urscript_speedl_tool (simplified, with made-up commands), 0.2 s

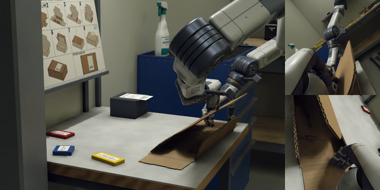R 287 460 1637, -1 100 0, -92 -1 -39, 64, tips 14 7 124, 21 85 125, 4 87 125, -12 87 122, -27 84 111. L 229 347 1407, 25 80 55, -34 60 -72, 0, tips 21 -44 80, 17 -48 125, 6 -43 74, -10 -41 66, -22 -39 59. Base. Camera 477, 0 22 98, 100 -1 0

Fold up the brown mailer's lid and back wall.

right: speedl(in_tool([0.000, 0.000, 0.000, 0.00, 0.00, 0.00]), a=5)
right: rq_move(125)
right: set_thumb([0.003, 0.005, 0.000])
right: set_index([0.000, 0.000, 0.000])
right: set_middle([0.000, 0.000, 0.000])
right: set_ring([0.000, 0.000, 0.000])
right: set_little([0.002, -0.009, 0.001])
left: speedl(in_tool([-0.002, 0.000, 0.000, 0.00, 0.00, 0.00]), a=5)
left: rq_move(255)
left: set_thumb([0.000, 0.000, 0.000])
left: set_index([0.000, 0.000, 0.000])
left: set_middle([0.000, 0.000, 0.000])
left: set_ring([0.000, 0.000, 0.000])
left: set_little([0.000, 0.000, 0.000])
set_base([0.000, 0.000, 0.00])
